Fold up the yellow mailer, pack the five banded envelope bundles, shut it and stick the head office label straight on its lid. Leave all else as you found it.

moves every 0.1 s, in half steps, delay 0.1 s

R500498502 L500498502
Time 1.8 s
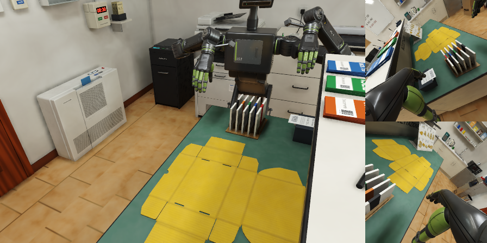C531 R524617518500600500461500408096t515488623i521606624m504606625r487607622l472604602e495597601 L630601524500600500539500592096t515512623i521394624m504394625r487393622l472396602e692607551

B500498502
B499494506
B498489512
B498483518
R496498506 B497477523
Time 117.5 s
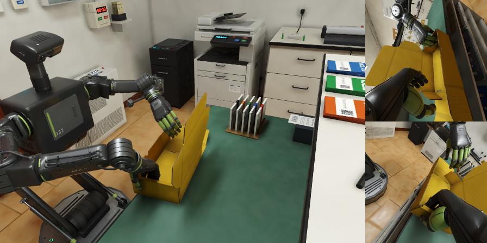C531 R462653399497599490538510592004t516538623i520556624m504558623r487558621l473558610e384607369 L485638459552585494487515598058t515490624i521417625m504417625r487416621l473414609e460631554

L501494510491470517500
L501494510491470517500t500504500i500496500m500496500r500496500l500496500
L501492510491470515500r500497500
L501494510491468515500t500505500i500496500m500496500r500496500l500497499
Ri500487495m500498500r501496498 L499494510491468517500m500497500r500497500l500498499
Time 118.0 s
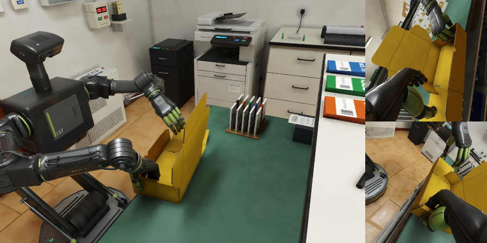C531 R462653399497599490538510592004t516538623i520556624m504558623r487558621l473558610e384607369 L485637462538592499456519588068t515495624i521411625m504411625r487411621l472408608e460631552

L501494512491470517500t500505500i500496500m500496500r500496500l500497499e502492494
L501494512491470517500m500497500r500497500e502490496
L501494512491470517500t500504500i500495500m500496500r500495500l500497499
L501492510491470517500i500497500m500497500r500497500l500498499
L501494510491470517500t500504500i500496500m500495500r500496500l500497498
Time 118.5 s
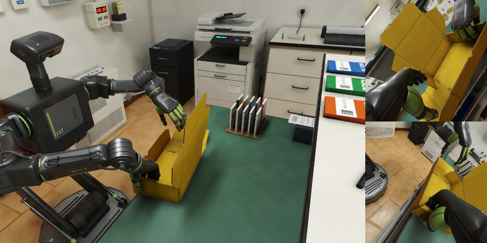C531 R462653399497599490538510592004t516538623i520556624m504558624r488558621l473558610e384607369 L485636465522598498430517569080t515501624i521405625m504406625r487405622l473404607e461629551

L501496512491470515500
L501496512491470515500t501504500i500496500m500496500r500496500l499495498
L501494512491470517500
L499494512491470517500t500504500i500496500m500496500r500496500l499494497
Rm500497499r500497499 L499494512491470517500e502492498
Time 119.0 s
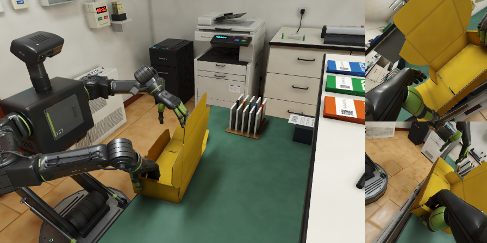C531 R462653399497599490538510592004t516538623i520556624m504558624r488558621l473558610e384607369 L485635468507599493411510544091t515506624i521400625m504401625r487400622l472401605e461629548

L501494512491472517500t500503500i500497500m500497500r500497500l500497498e501478508
L501496510493476513500i500499500m500498500e500482506
L499496508495482510500e500484506
R496510500500500502500 Le500486504
R496510500
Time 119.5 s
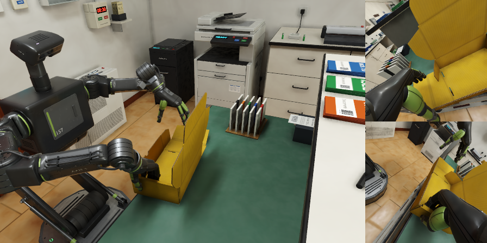C531 R462653399497600490538510592004t516538623i520556624m504558624r488558621l473558610e384607369 L485635470497599486403500523096t515510624i521397625m504397625r487397622l473401605e462625549

hold
hold
L502512500
L504528500
L504546498500502500500
L506556496
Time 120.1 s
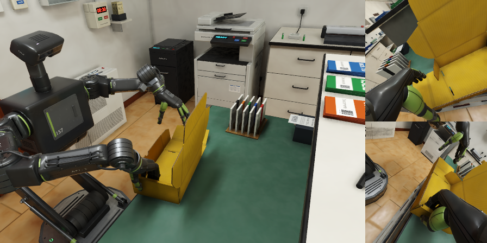C531 R462653399497600491538510592004t516538623i520556624m504558624r488558621l473558610e384607369 L485638470497599487403500523096t515510624i521397625m504397625r487397622l473401605e461626551

L514554497500502500500
L522542496500502500500
L533522487
L542506479500504500500t500499500
L538498471500508498500
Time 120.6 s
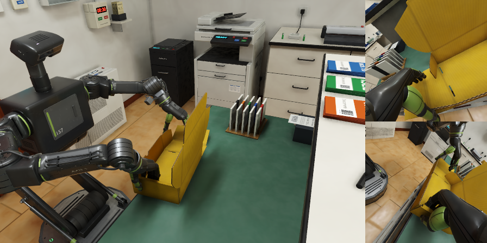C531 R462653399497599490538510592004t516538623i520556624m504558624r488558621l473557610e384607369 L491650469496599487403499525096t515510624i521397625m504397625r487397622l473401605e460633552

L527498468500510498500t500496501i500502500r500504500l499500500
L512498475t501492502i500504501m500501500r500506500l499502501
L503498486498502500500t501488503i500506501m500503500
L499498492t501485503i500507502m500504500
L496500494t501491502i500503501m500502500
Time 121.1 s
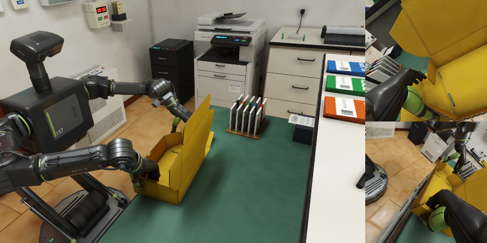C531 R462653399497600491539510592004t517538623i520557625m504558624r488557621l473557609e384607369 L497650462495599487405500531090t514505625i521401626m504398625r487402622l473404607e461632546

L496500494t501492501i500503501m500502500
L496498494t501498500i499500500m500500501
L496498494t501496500i500501500m500501500
L497498492t501501500i500499500m500499500
L495498492t501498500i500501500m500501500
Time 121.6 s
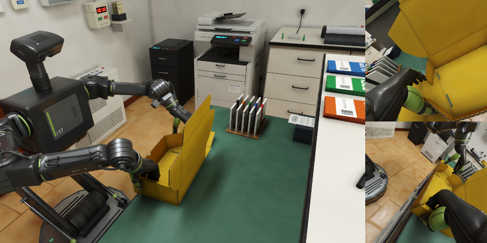C531 R462653399497600491539510592004t517538623i520557625m504558624r488557621l473557609e384607369 L497650461495599486405500531076t514494626i520405627m504400626r487403622l473405607e462633545

L495498490t501502500i500499500m500499500
L493498487t502498500i500501500m500501500
L493498487t502495500i500503500m500503500r500502500l500499500
L491498485
L491498481500498498500i500503500r500503500
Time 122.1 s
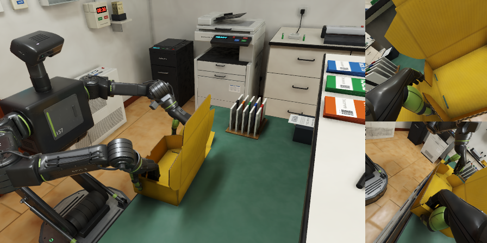C531 R462653399497600491539510592004t517538623i520557625m504558624r488557621l473557609e384607369 L496650458495599486405500531073t514492626i521406627m504401626r487403622l473404607e462633542

L486498469t502497500i500503500m500502500r500503500l500501501
L483498461t502497500m500502500l500502501e505492464
L485498467t502497499i500502499m500502500r500502500
L490498479i500502499m500502500r500502500l500502501
L493498483t502498499i500503499m500503500r500503500l500502501
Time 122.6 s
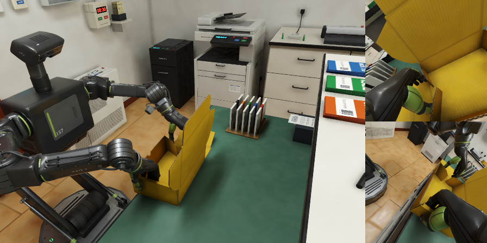C531 R462653399497600491539510592004t517538623i520557625m504558624r488557621l473557609e384607369 L493650450496599486405500530063t514487626i520411627m504405626r487407622l473406607e463632535

Rt502529485i500486494r500499500 L493498485t501498499i501504499m500506499r501500500l499500500
L493498489t501503500i501501500r500499500l500499500
L493498491t501505500i501499500m500502500
L494498494t501508500i500496500m500499500l500498499
L494498494t501509500i500496500r500501500l499500500
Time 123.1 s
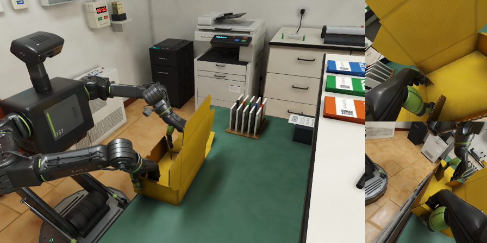C531 R462653399497600491539510592004t517538623i522557624m504558624r488557621l473557609e384607369 L491650446496599486405500530058t514486625i521414626m504411625r488408622l473407608e463631532

L494498494t501516499i500490499m500493500r500495500l499496498
L494498494t501511499i500494499m500497500r500498500l500499500
L496498494t501516498i500488499m500491500r500492500l500494497
L496498496t501512498m500495500r500496500l500497499
L494498496t501514497i501488498m500492500r500493500l500494497
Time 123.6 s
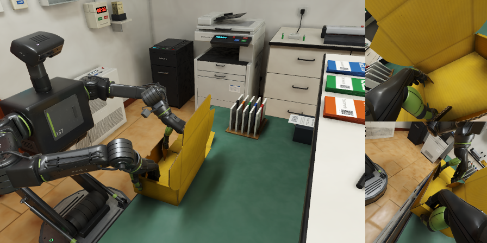C531 R462653399497600491539510592004t517538623i522557624m504558624r488557621l473557609e384607369 L490650445496599486405500530081t515501624i520405625m504405625r487404622l472403606e463631530

L494498496t501511497i501494498
L496498496t501509497i501494498m500495500r500495500l500497498
hold
Rt501529486i499487495r500497499 L498498498t502502499i501500500
Lt503500501i500502501
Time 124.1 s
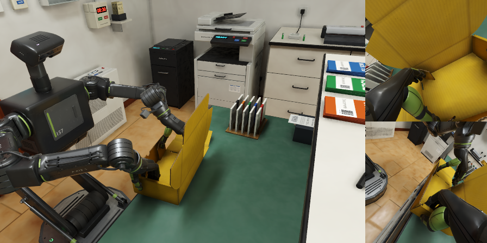C531 R462653399497600491538510592004t517538623i522557624m504558624r488558621l473557609e384607369 L490650444496599486405500530096t515514621i521394624m504396625r487395622l473399604e463631529

Lt504497501i500504501
Lt502495502i500505502
Lt500494502i500505502
Lt499495502i500505502
Lt498494501m500502500r500501500l499498499
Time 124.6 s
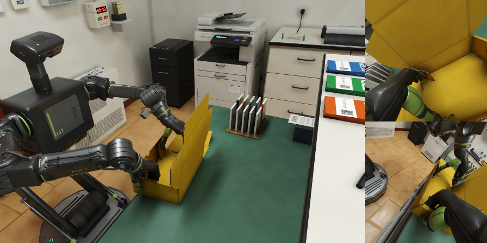C531 R462653399497600491538510592004t517538623i523557624m504558624r487558621l473557609e384607369 L489650443496599486405500530096t518509623i521399626m504395625r487395622l473400605e463631529

L500498502t498497500i501502500
Rl501499499 L500496504t498498501i501497499m500501500r500504500l499500500
L502494506t499496501i500499499m500503500
L502494506t500488501i500501500m500504500r500505500l500502501
L502494506t500485500i500504501m500505500
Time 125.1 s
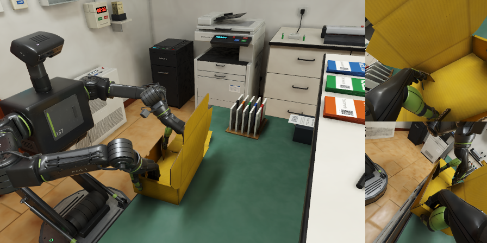C531 R462653399497600491538510592004t517538623i523557624m504558624r487558621l474557609e384607369 L490650444496599486405500530087t515502626i521402626m504397625r487398622l472402605e463631530

L502494506r500504500
L502492506t500493499i500504500m500504500r500504500l500501501
L502492504t500495499i500505499m500505500r500506500l500503501
L502490504t500495499i500506499m500506500
L502482506500498500500t500494499i500507499m500507500r500506500l500504502
